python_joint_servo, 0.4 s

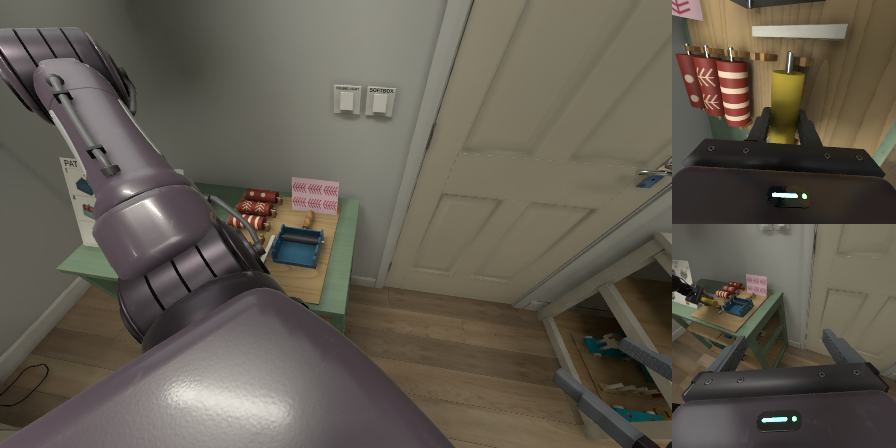R joints 7 55 6 136 -64 11 -110, 406 -93 344, 31 85 -42, 94 -35 -2, 110. L joints 7 116 -103 108 29 -10 -144, 130 640 63, 37 32 -87, -65 -57 -50, 37. Torso joints 740. Base. Camera 102 64 689, 42 52 -75, 78 -63 0
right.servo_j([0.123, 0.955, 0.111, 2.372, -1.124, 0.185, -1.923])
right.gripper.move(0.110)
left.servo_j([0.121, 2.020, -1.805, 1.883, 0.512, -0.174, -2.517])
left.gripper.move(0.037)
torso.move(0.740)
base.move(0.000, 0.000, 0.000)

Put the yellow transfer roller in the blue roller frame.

right.servo_j([0.124, 0.955, 0.109, 2.371, -1.124, 0.185, -1.923])
left.servo_j([0.130, 2.205, -1.656, 2.093, 0.358, -0.218, -2.500])
left.gripper.move(0.028)
